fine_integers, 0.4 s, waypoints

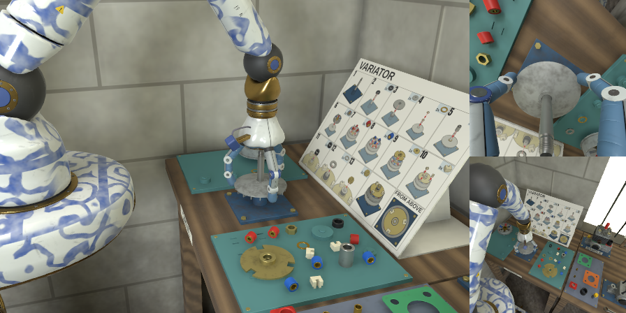R 489 60 856, 0 0 -100, -4 100 0, 102, tips 0 -61 147, 51 29 146, -50 29 146. Base. Camera 205 -702 1265, 26 88 -40, 96 -29 0
48945,5981,85605,-707,31402,25,10215,0,-6120,14679,5078,2898,14618,-4988,2872,14646,0,0,0

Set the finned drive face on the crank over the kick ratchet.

48959,5993,85601,-687,31432,11,8029,0,-5924,14930,4379,2552,14922,-4389,2624,14947,-12,-2,2
